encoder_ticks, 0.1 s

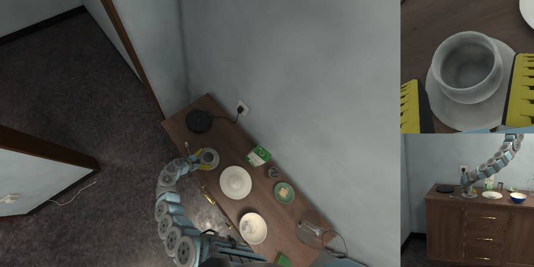R joints 46 -2 -22 13 -115 -23 -66, 414 -190 57, -15 -80 -58, -98 18 0, 92. Torso joints 516. Base. Camera 265 -34 1040, 29 -22 -93, -60 -80 0
2572,2024,1797,2198,738,1790,1294,92,516,0,0,2048

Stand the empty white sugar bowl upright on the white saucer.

2553,2014,1764,2205,681,1779,1287,92,516,0,0,2048
